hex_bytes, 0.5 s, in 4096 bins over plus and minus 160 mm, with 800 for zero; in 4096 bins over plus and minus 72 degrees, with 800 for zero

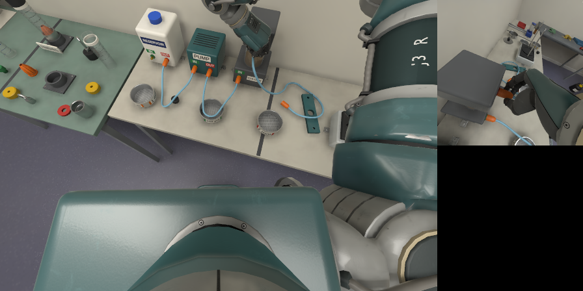R 122 419 480, 9 96 26, 94 1 -35, 11, tips 15 35 123, 26 62 126, 5 60 125, -10 43 56, -22 41 51. Base. Camera 641, 0 95 31, 100 0 0

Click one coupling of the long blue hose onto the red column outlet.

80B7FC776800800800C357E96D58498108D481E8018C28378017F180F7FC7F380E7F78017FF
